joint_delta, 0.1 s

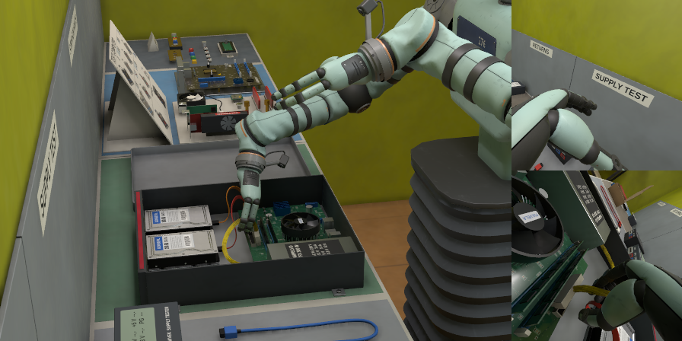R joints 35 30 -35 78 88 -65 -48, 510 -114 54, 27 3 -96, 9 99 6, 21, tips 13 23 105, 18 57 106, 4 55 105. L joints 43 86 -17 134 69 -91 166, 483 296 488, 76 -47 -46, -54 -84 -4, 81, tips 13 10 103, 18 -89 104, 3 -89 105. Torso joints 357. Base. Camera 705 1477 898, -13 -90 -41, -99 15 -2

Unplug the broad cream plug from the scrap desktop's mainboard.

R498502500505498501502499t500501500i500499500m500500500 L499502502502501500501500 B500500500
